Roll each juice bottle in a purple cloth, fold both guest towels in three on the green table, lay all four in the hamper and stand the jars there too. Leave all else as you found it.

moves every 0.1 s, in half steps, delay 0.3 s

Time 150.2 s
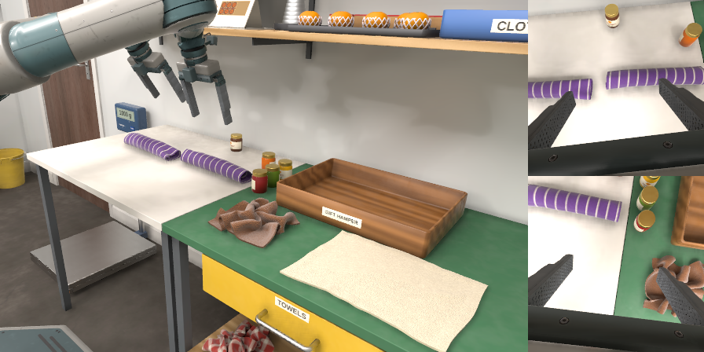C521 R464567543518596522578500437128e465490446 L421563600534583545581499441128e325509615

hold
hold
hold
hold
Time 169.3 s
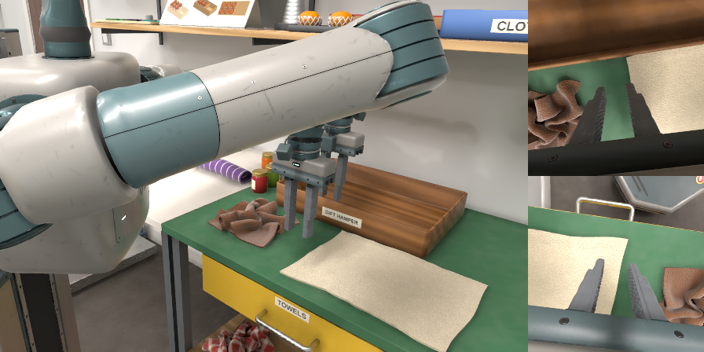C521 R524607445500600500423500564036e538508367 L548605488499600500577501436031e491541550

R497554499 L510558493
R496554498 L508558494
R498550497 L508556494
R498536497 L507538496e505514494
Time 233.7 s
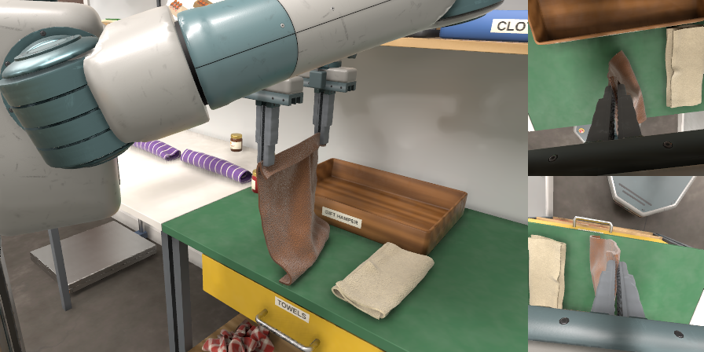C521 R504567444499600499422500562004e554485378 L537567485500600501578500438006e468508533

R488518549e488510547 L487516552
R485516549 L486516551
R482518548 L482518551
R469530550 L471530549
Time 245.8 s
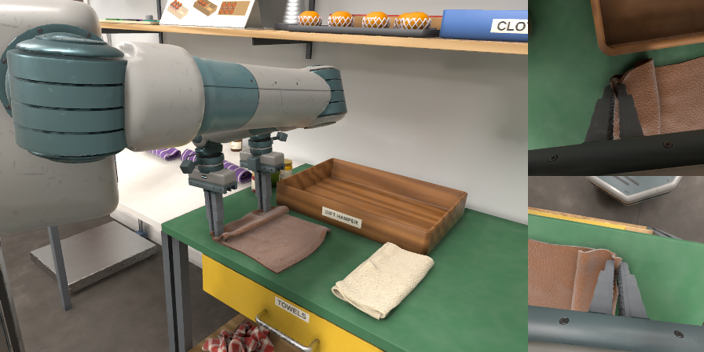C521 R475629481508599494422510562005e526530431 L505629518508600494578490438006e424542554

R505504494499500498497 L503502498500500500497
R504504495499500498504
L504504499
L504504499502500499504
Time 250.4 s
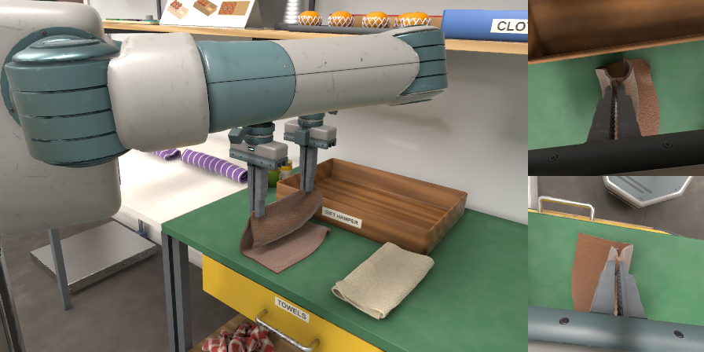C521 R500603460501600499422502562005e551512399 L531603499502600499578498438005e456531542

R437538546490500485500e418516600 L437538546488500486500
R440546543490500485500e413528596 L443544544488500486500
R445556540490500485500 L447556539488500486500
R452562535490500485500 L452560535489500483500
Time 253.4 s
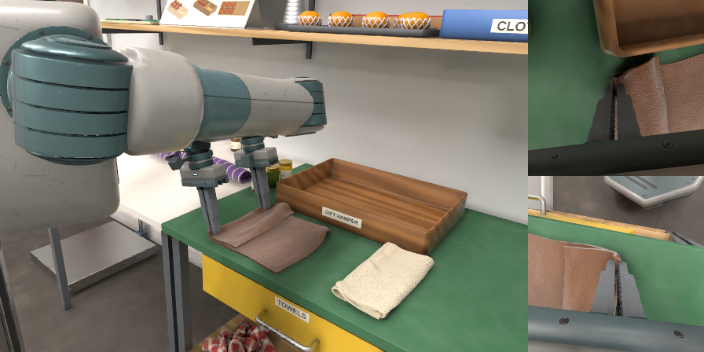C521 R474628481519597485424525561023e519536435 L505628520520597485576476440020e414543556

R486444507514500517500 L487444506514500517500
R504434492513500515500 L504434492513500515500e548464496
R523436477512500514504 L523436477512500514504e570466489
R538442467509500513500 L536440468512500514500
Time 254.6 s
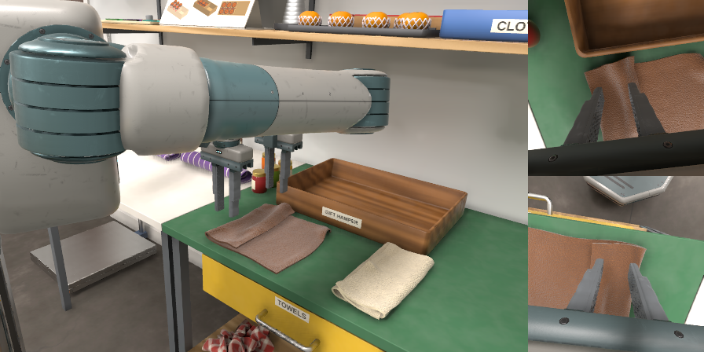C521 R483609473500600500422500562038e542528414 L514609512500600500578500438038e439534551

R575468439 L573468436
R555476456 L552476452
hold
R509494489
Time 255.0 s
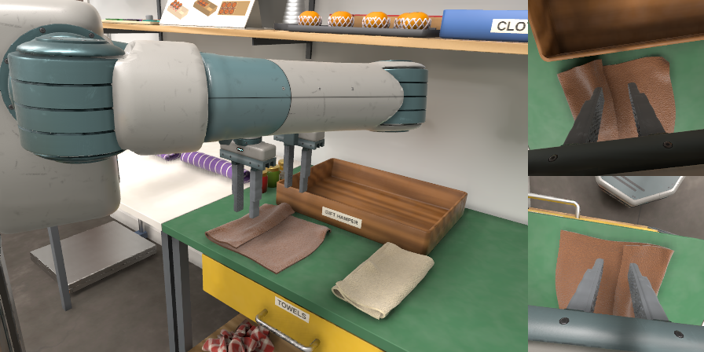C521 R496604463500600500422500562038e551523400 L527604502500600500578500438038e453532544

hold
hold
hold
L501498497
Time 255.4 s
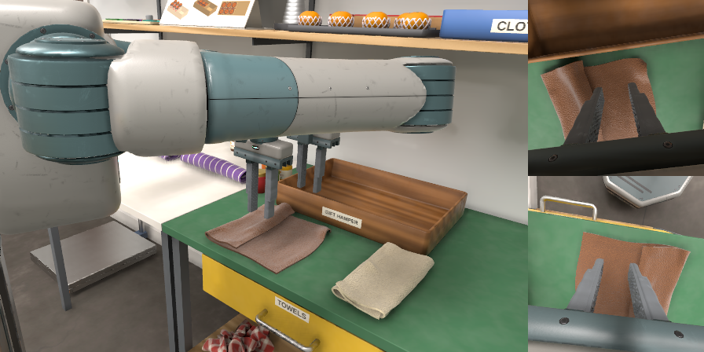C521 R503602458499600500422500562038e555521393 L534601496500600500578500438038e460531539

hold
hold
R502498499
hold
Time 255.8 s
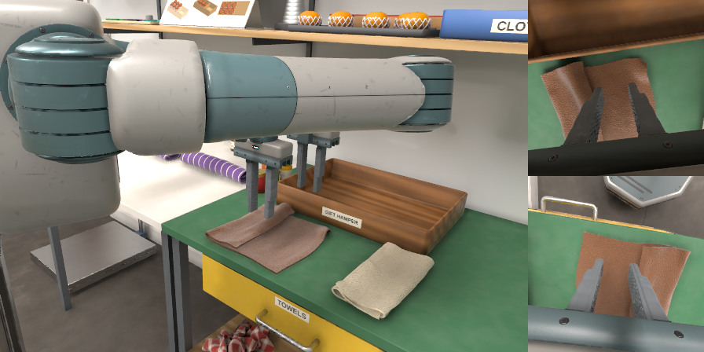C521 R503602458500600500422500562038e555521393 L534601496500600500578500438038e460531539

hold
hold
hold
R513524484502500503500 L513524487504500502500
R529550471507500507500 L528548474507500507500e550518456
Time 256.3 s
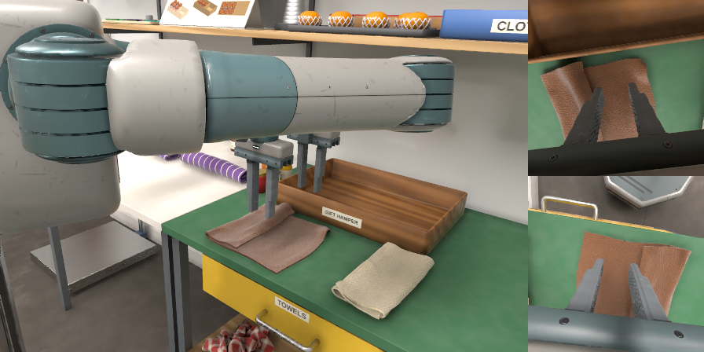C521 R503601458500600500422500562038e555521393 L534601496500600500578500438038e460531539

R541570457510500510500 L540570463510500510500e568530437
R549578452510500510500 L547576459510500510500e574532428
R548578450510500510500 L547578459510500510500
R545578455510500510500e515552412 L542576462510500510500
R529572468 L530570473
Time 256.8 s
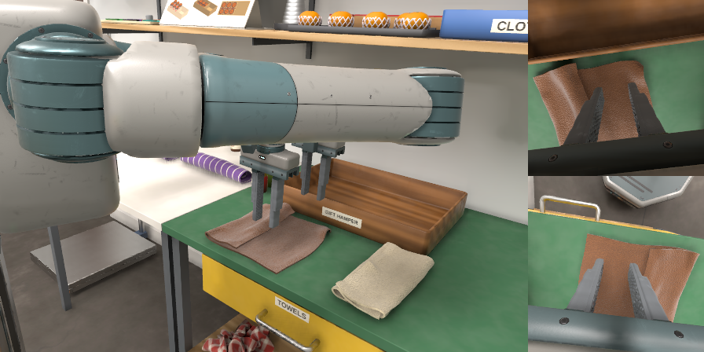C521 R507608455497600502422496562038e557526386 L537607494497600503578504438038e466533534

R516564482 L516564484
R504560492 L504560495
R499554498 L500554500
R498538501 L497540499
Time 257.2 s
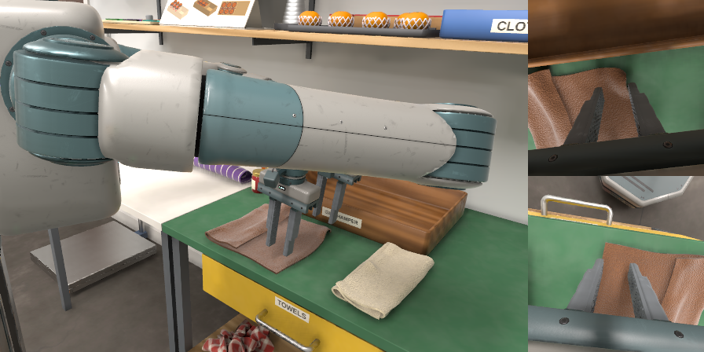C521 R515622448490599507422488562038e561536370 L545621487490599508578513438038e477540521

R497522499
hold
hold
hold
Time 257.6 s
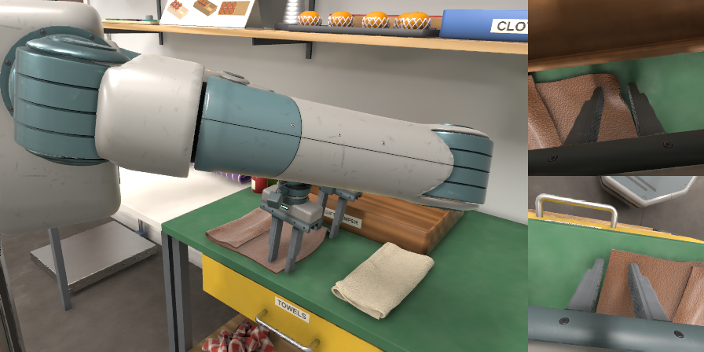C521 R515629447490599507422488562038e560540370 L545630487490599508578513438038e477544519

R499506498496500498500 L499504498498500497500
R500506500495500496494 L497504499496500493494
R497506502497500495500 L496502501496500493500
R492504506499500498493 L492502503497500495494
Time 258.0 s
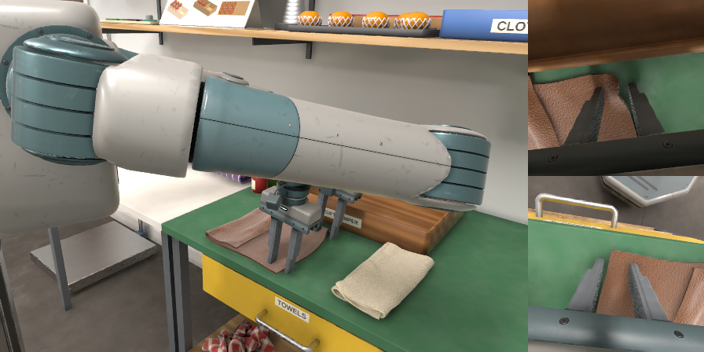C521 R515629447491599507422488562038e560540370 L545630487491599508578512438038e477545519

R488504508 L491500504
R487502506500500500493 L490500507500500500493
R486502507 L488500508
R487502506500500500493 L490500507498500501493
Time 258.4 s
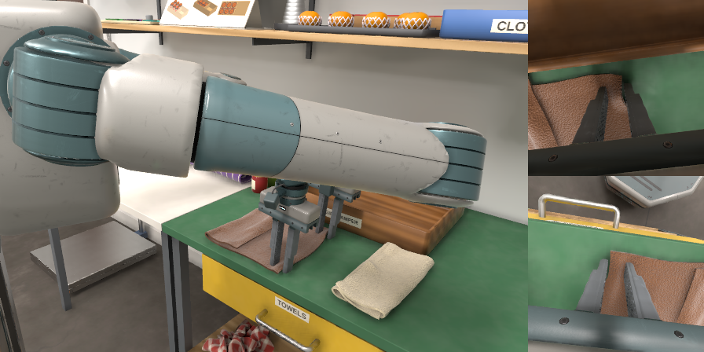C521 R515630447494600505422492562025e559540373 L545630487494600506578509438025e475545522

R486502507 L488500508
R487502506500500500497 L488500508500500500496
R487502509 L488500508
R488502508 L490500507
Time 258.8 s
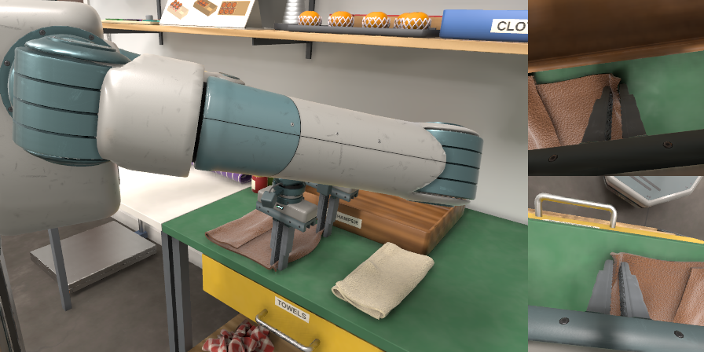C521 R514630448494600505422492562010e559540375 L544630488494600506578508438012e474545523

L490500507
R491502504
hold
R492502503501500502497 L495500503500500500497
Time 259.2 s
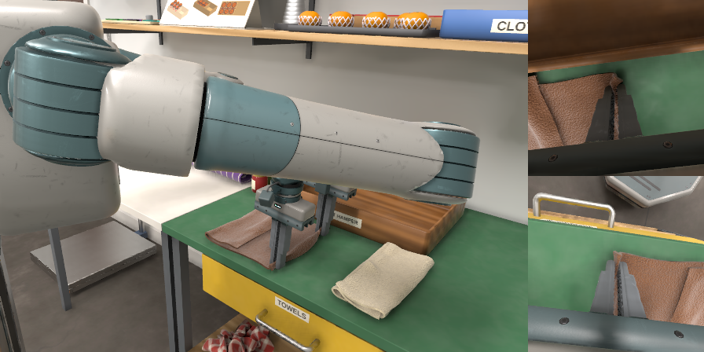C521 R513630449494600505422492562006e558540376 L543630489494600506578508438007e473545524

R492502503
L495500503
R492502503
hold
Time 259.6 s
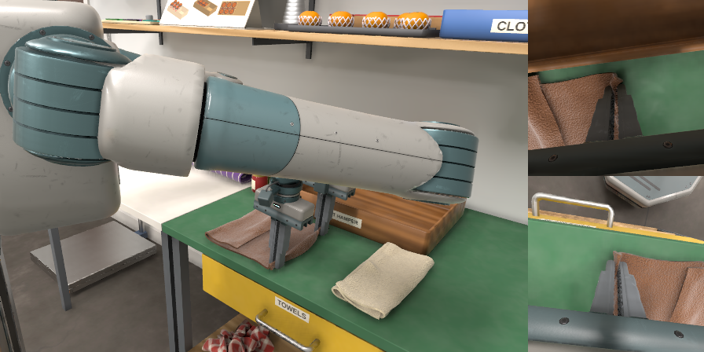C521 R513630449494600505422492562004e558540376 L543630489494600506578508438005e473545525

R492502503500500500504 L495500503501500502504
hold
R494502502
hold
hold
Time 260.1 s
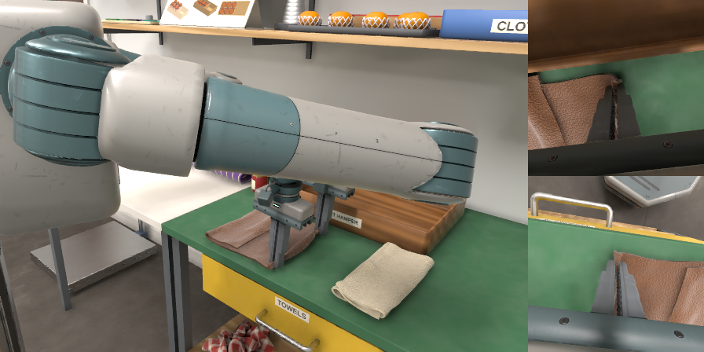C521 R513630450494600505422492562004e558540376 L542630489494600506578508438005e472545525

R494482502499500498500 L495482503498500497500
R491462504495500496500 L495462506496500493500
R485442510493500493500 L489442512492498491500
R479432515490500490500e492444556 L481432515490498490500
R470428523488500486500e482444577 L472430524489500488500
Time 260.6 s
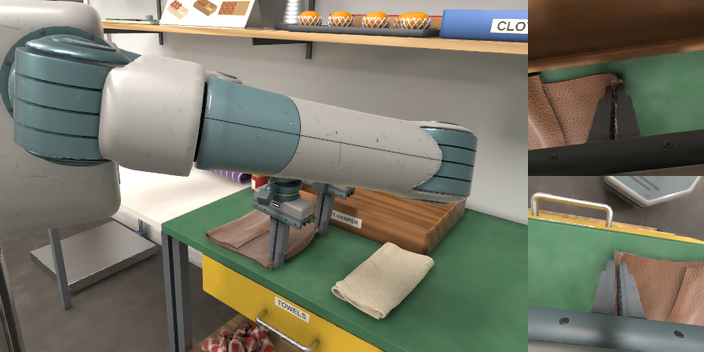C521 R512629450494600505422493562004e558540377 L542629490495600505578507438005e472545525

R460430530488500486500e473448591 L464432532488500486500
R449438539487500485500e463456602 L453440541488500486500
R439448546487500485500e455464608 L443450548488500486500
R433460551487500485500e442472617 L438462554488500486500
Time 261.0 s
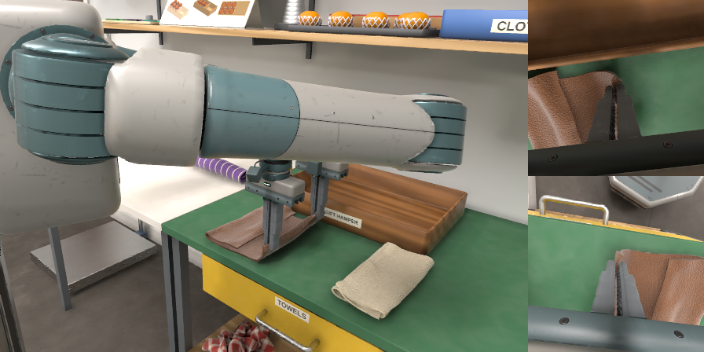C521 R508617453501600499422501562004e556531388 L539617493502600500578498438005e463539535

R428472554487500485500e433478618 L433472558488500486500
R425488556490500485500 L430488557488500486500
R425502556490500485500 L430502557488500486500
R429516553490500485500 L432516553488500486500
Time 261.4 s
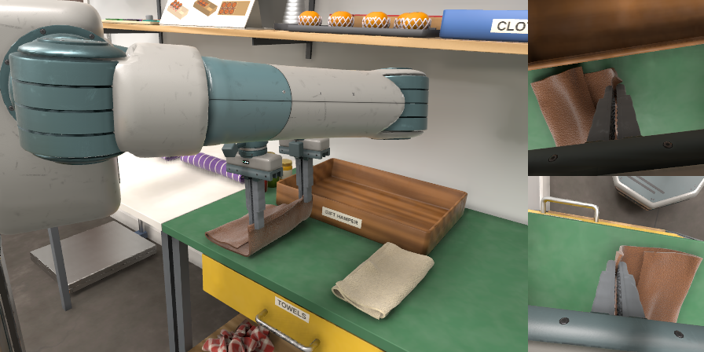C521 R498610461509599492422512562004e548525406 L529610502510599493578488438005e447537546

R436528548490500485500 L438526547488500486504
R443536541491500487500 L446534542489500488500
R453538534492500488500 L455536533492500488500
R469528521 L470526520494500492500
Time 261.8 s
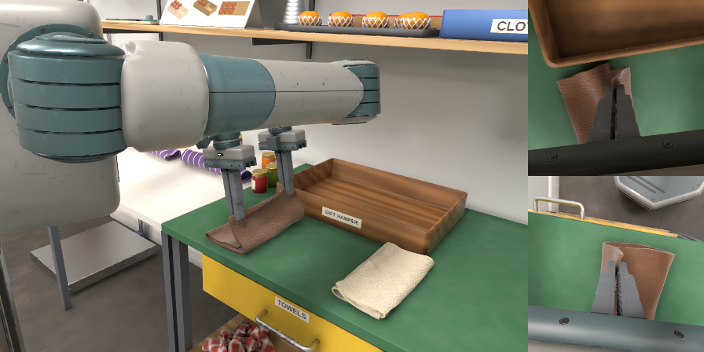C521 R488611470516598486424521561004e538525419 L520612510517598487576479439003e433538552

L484514508
hold
hold
hold
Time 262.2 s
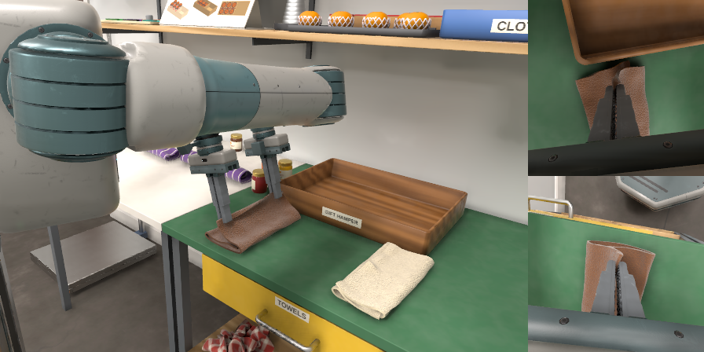C521 R481617475522596482425529560004e526529431 L513617515523596483575471440003e419541556

hold
hold
hold
hold
